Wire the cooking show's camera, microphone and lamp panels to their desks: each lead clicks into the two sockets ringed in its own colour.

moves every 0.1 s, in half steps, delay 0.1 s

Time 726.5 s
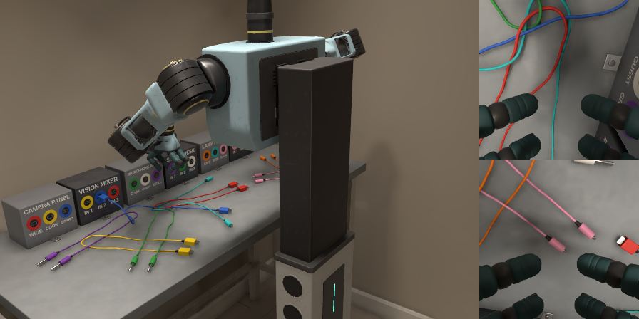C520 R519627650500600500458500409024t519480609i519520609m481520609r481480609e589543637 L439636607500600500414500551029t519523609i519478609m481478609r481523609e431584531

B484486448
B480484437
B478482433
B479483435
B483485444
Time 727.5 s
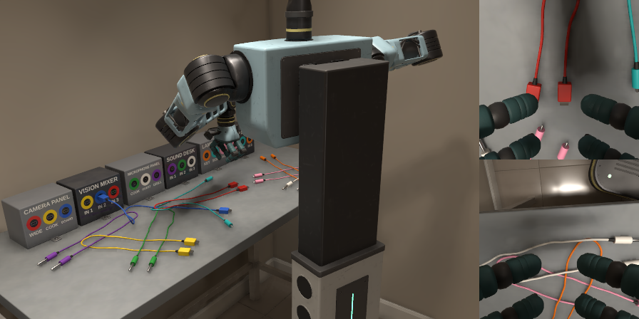C520 R576627643500600500432500427024t519480609i519520609m481520609r481480609e638544609 L486636627500600500433500575029t519523609i519478609m481478609r481523609e455584557

hold
hold
R503498496 L502514498
L498534502
L493564509
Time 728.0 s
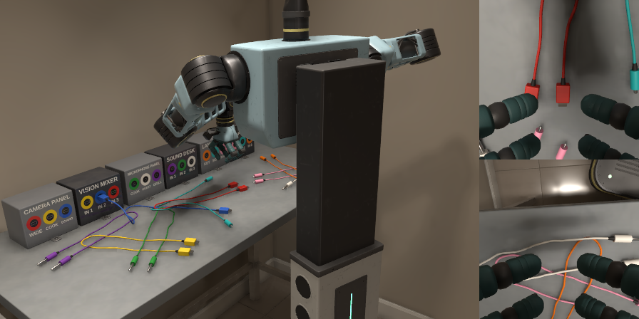C520 R576627643500600500432500427024t519480609i519520609m481520609r481480609e638543609 L486636627500600500433500575029t519523609i519478609m481478609r481523609e455585557

L495588513500502500500
L497600508
L498602504
L498588500
L500572498t500495500i500505500m500505500r500495500
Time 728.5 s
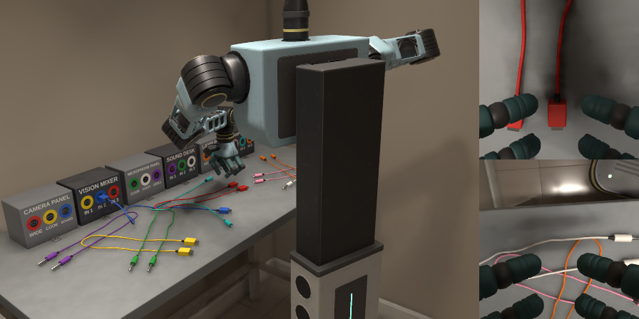C520 R575627643500600500432500427024t519480609i519520609m481520609r481480609e638543610 L485653630500600499434501575029t519523609i519478609m481478609r481523609e461587558

L498548498
L500530496t500495500i500505500m500505500r500495500
L500516496t500495500i500505500m500505500r500495500
Lt500495500i500505500m500505500r500495500
L500502498t500495500i500505500m500501500r500500499
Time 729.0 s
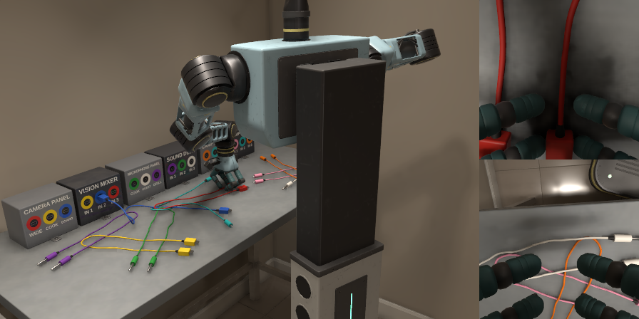C520 R575627643500600500432500427024t519480609i519520609m481520609r481480609e638543610 L485663630500600499434500575018t519517609i519483609m481483609r481518609e465588558

Lt500495500i500505500r500501500
Lt500495500i500505500m500499500
Lt500495500i500505500
Lt500495500i500505500
Lt500495500i500505500
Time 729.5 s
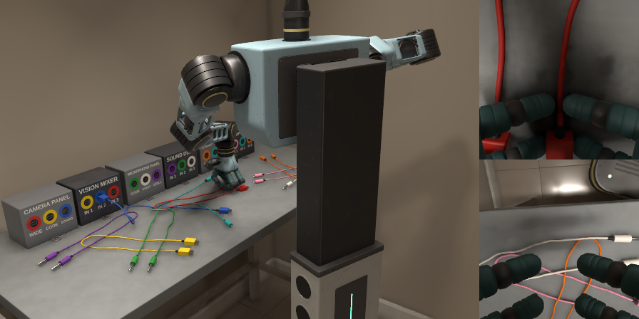C520 R575627643500600500432500427024t519480609i519520609m481520609r481480609e638543610 L485664630500600500434500575004t519509609i519490609m481483609r481518609e465588558

Lt500495500i500505500
Lt500499500i500501500m500501500
L500502496t500493494i500512491m500512492r500488493
Lt500487487i500520481m500521483r500479483
Lt500484483i500524473m500524476r500475476
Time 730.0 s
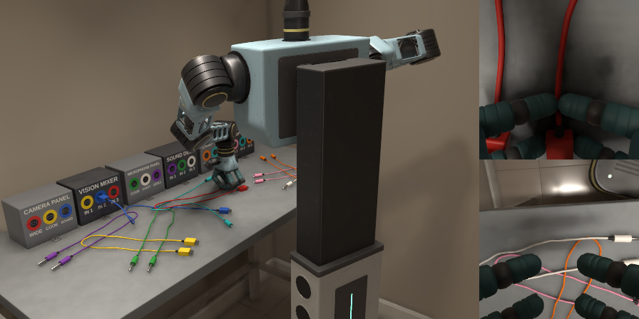C520 R575627643500600500432500427024t519480609i519520609m481520609r481480609e638543610 L485663630500600500434500575000t519507610i519491610m481484609r481518609e465588559

Lt500485485i500522475r500477477
Lt500486487i500521477m500523478r500477479
hold
L500494496
L500486496
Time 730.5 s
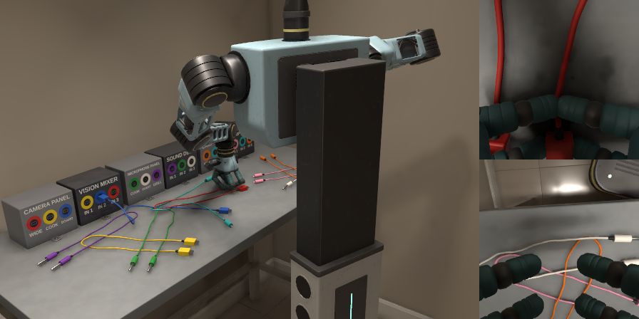C520 R575627643500600500432500427024t519480609i519520609m481520609r481480609e638543610 L485664630500600500434500575000t519505607i519495608m481485608r481515608e465588558

L500468496502500500500
L498446496504498500500
L495420493508492497500
L491392489513486492500
L484366482521476489500
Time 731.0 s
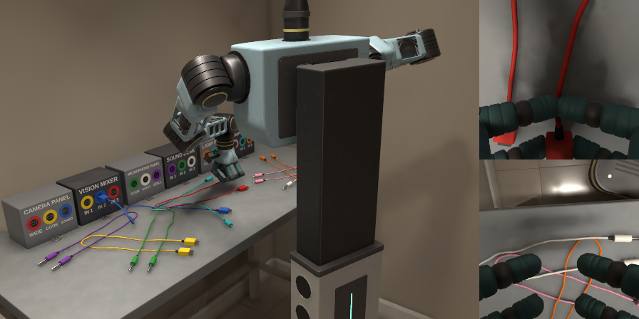C520 R575627643500600500432500427024t519480609i519520609m481520609r481480609e638543610 L485655630501600502432499574000t519505607i519495608m481485608r481515608e461588557

L477346477531468486500
L474332471537462486500
L472326469539458487500
L474324469541456487500
L474324471541454489500
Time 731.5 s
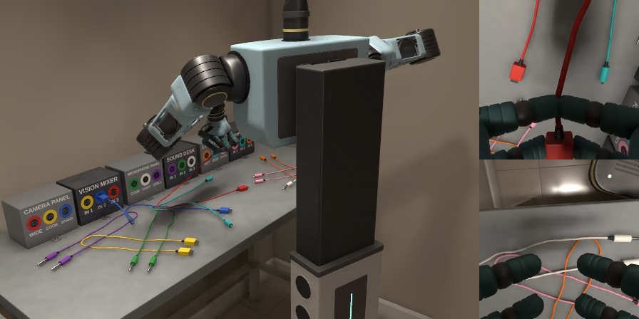C520 R575627643500600500432500427024t519480609i519520609m481520609r481480609e638543609 L480623626506596526417490554000t519505607i519495608m481485608r481515608e445589546

L470332467539452491500
L463342460537450494500
L447370446530444494500
L425404428523436491500e450476456
L403440411515430488500e427460426
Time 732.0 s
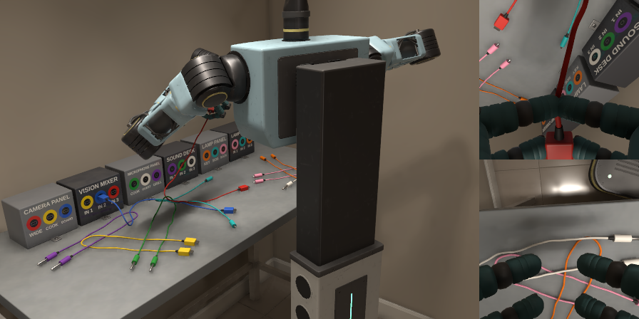C520 R575627643500600500432500427024t519480609i519520609m481520609r481480609e638543610 L473591619497586551403485519000t519505607i519495608m481486608r481515608e437586540

L385470395508426485500e411444394
L373486384506422481500e414434367
L369496379504420479500e432440353
L369500377506420481500e453444340
L369502379508420481500
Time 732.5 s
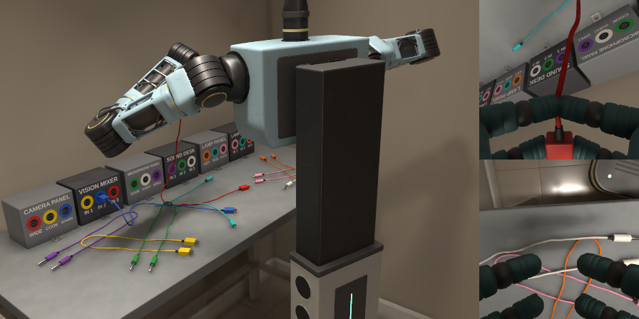C520 R575627643500600500432500427024t519480609i519520609m481520609r481480609e638543609 L449586598480584550406497467000t519505607i519495608m481486608r481515608e421576519

L376512386506426483500
L389530398500434484500
L412562420490450481500e507436392
L435596443479466476500
L456626465470480471500
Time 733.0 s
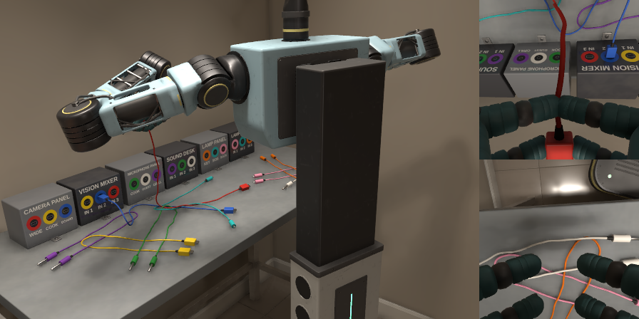C520 R575626643500600500432500427024t519480609i519520609m481520609r481480609e638543610 L427592577470587539430508429000t519505607i519495608m481486608r481515608e418562487

L469646477464490470500
L478658483460496469500
L480660486460500469500
L479654490462502470500
L476642499469502474500
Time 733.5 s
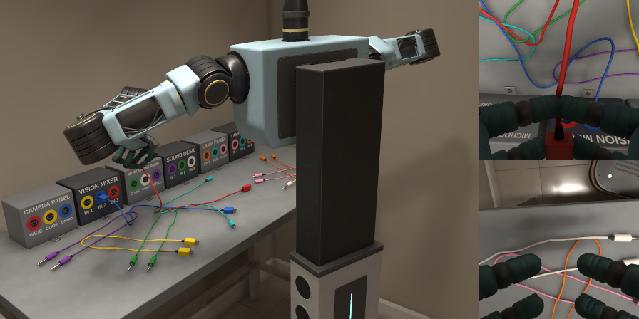C520 R575627643500600500432500427024t519480609i519520609m481520609r481480609e638543610 L420623572489598514436503423000t519505607i519495608m481486608r481515608e421570488

L471622510478502481500
L466598520487502490500
L467572524
L472548521498500500500
L482526516
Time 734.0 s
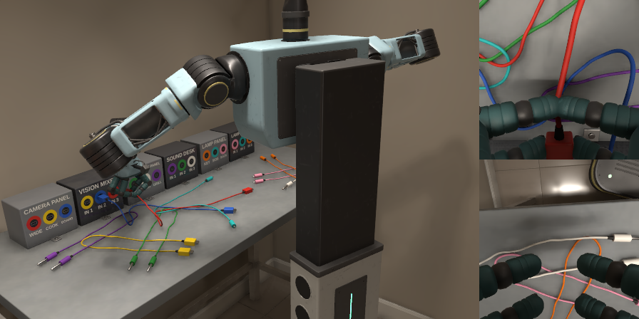C520 R575627643500600500432500427024t519480609i519520609m481520609r481480609e638543610 L414645575501600500436500424000t519505607i519495608m481486608r481515608e424582498

L491512509
hold
L500500500
hold
hold
L493500505500502502500
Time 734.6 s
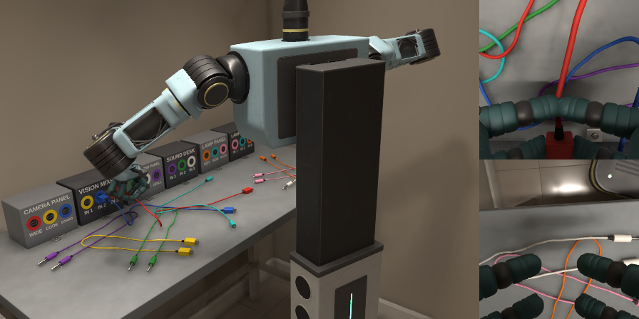C520 R575627643500600500432500427024t519480609i519520609m481520609r481480609e638543610 L412648577500600500436500423000t519505607i519495608m481486608r481515608e425584501

L483500512500504502500
L472500519
L465502524500504502500
L467500524
L470500522
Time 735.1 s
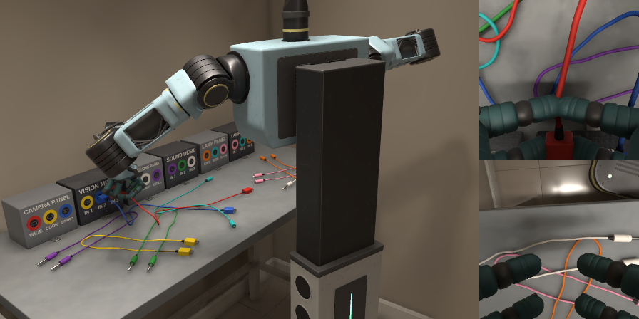C520 R575627643500600500432500427024t519480609i519520609m481520609r481480609e638543610 L408648580499600500434499425000t519505607i519495608m481486608r481515608e425584505

L476498519
L478498517
L482498514
L482500514
hold
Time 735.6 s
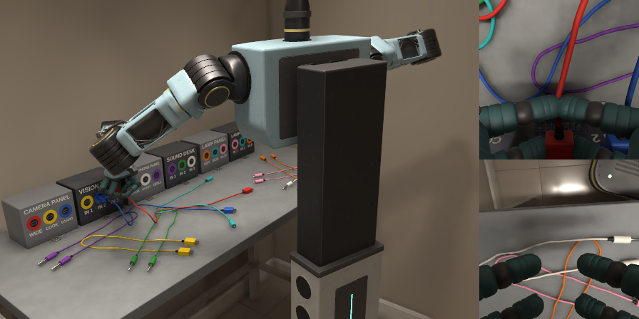C520 R576626642500600500432500427024t519480609i519520609m481520609r481480609e638543610 L404648583499600500434499425000t519505607i519495608m481486608r481515608e425585510

L485500510
Lr500477478
hold
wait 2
L496498502
L504498498500500500500i500520478m500522479
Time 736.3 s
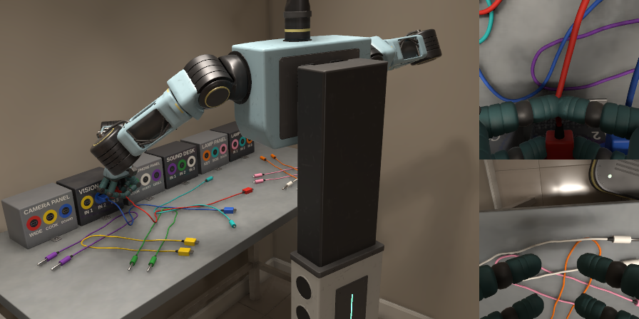C520 R576626642500600500432500427024t519480609i519520609m481520609r481480609e638543610 L404648583498600500434499425000t519505607i519495608m481486608r481516608e425585511

Lt500493492i500513485m500517485r500482485
L502498498t500506500i500498497m500505496r500494496
Lt500515502i500486501m500495501r500504501
Lt500516503i500483502m500493501r500506501
Lt500515502i500483502m500493501
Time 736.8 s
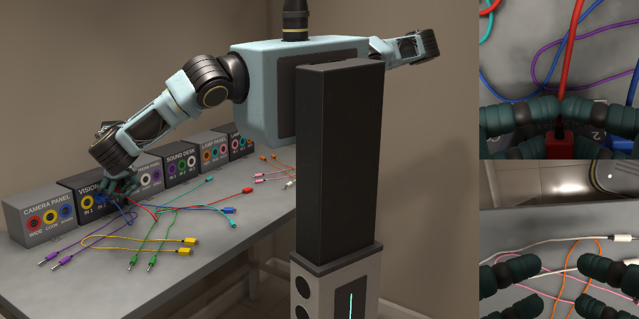C520 R575627643500600500432500427024t519480609i519520609m481520609r481480609e638543610 L404648583498600500434499425002t519510607i519492606m481484608r481517608e425585510

Lt500506501i500492501m500495501r500505501
Lt500501500i500498500m500498500
L500498496t500498500m500500501
L501492494m500501500
L507482491
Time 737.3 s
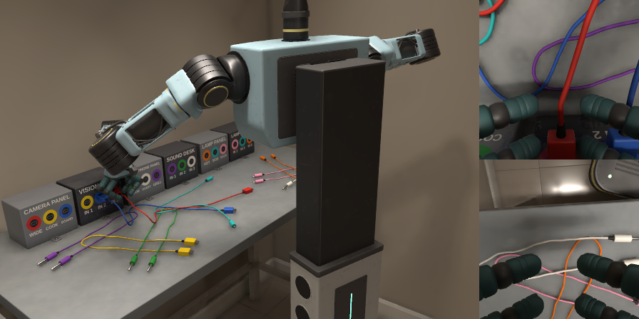C520 R575627643500600500432500427024t519480609i519520609m481520609r481480609e638543610 L404648583498600500434499425027t519522609i519478609m481478609r481522609e425585510

L518464484r500501501
L533448472500496498500r500499500
L550442464500478498500r500498500
L568448460500456496500r500499499
L580466462500426496500t500498499i500503499m500503499r500497498
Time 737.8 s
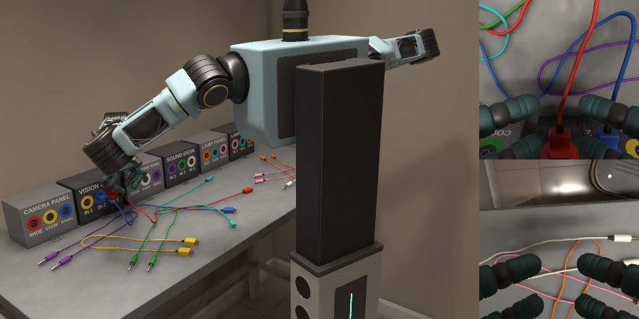C520 R575627643500600500432500427024t519480609i519520609m481520609r481480609e638543609 L409640579498600500438499421027t519521609i519479609m481479609r481522609e424583504

L587484468500400496500t500499500i500500501m500501500r500499500
L589496473500382498500t500498499i500503499m500504499r500496499
L590502477500372498500t500500501i500500501m500500501r500499501
L590502477500370498500
L590502477500368500500
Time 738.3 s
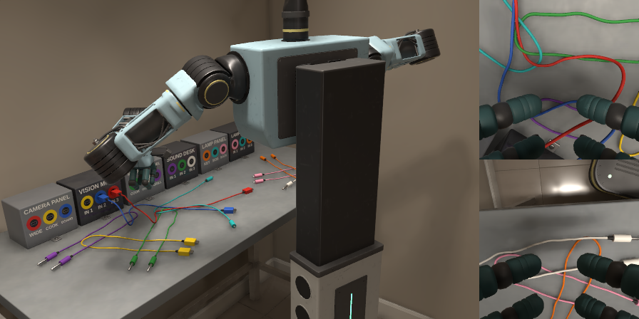C520 R575627643500600500432500427024t519480609i519520609m481520609r481480609e638543610 L427637574499600500506500400023t519520609i519480609m481481609r481519608e426585497

L590502477500368500500m500499500
L590504477500368500500
L590504477502370498500e549546490
L588502477502368498500e541536491
L588502477500368500500e531526492
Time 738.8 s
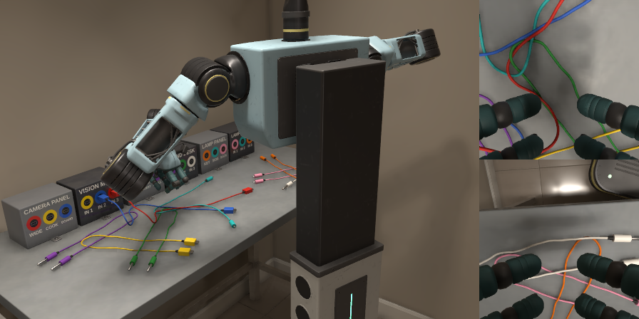C520 R575627643500600500432500427024t519480609i519520609m481520609r481480609e638543610 L445638570500600500583501444024t519520609i519480609m481480609r481520609e435594495

L588502475500370500500e524520497
L588502477500372500500e518516500
L584504478500378498500e526522499
L568502482500400498500e532524500
L551502486500426498500
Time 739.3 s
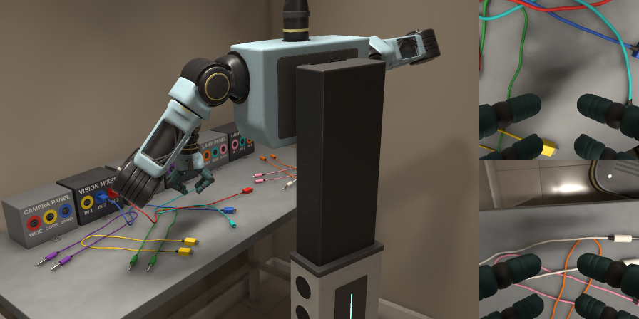C520 R575627643500600500432500427024t519480609i519520609m481520609r481480609e638543610 L462638565499600500596501529024t519520609i519480609m481480609r481520609e440599494

L529500490500456500500
hold
L504500498500492500500
hold
hold
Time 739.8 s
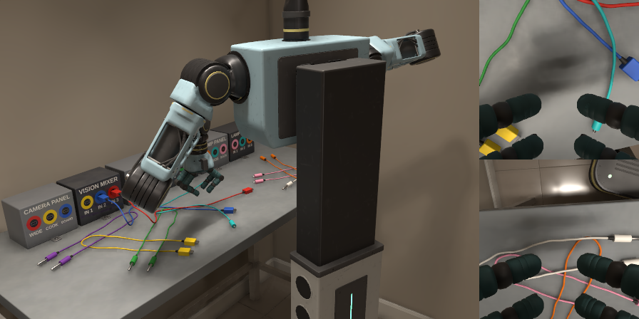C520 R575627643500600500432500427024t519480609i519520609m481520609r481480609e638543610 L468638564499600500585500553024t519520609i519480609m481480609r481520609e445602494

hold
hold
B499499500
B494492500
B485481500
B477470500
